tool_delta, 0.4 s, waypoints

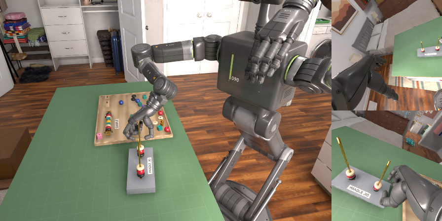R -101 559 725, 2 95 -31, -100 -1 -9, 21, tips 16 22 107, 17 72 108, 7 43 73, -10 40 64, -22 40 57. L 233 205 539, 0 100 0, 77 0 64, 96, tips 15 12 123, 21 -106 124, 4 -106 125, -13 -107 122, -28 -104 102. Base. Camera 643, 0 51 86, 100 0 0

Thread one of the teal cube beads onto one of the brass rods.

R483505505499500504501t500500500i500500500m500500501r500500503l501499502 L501500500 B500500500
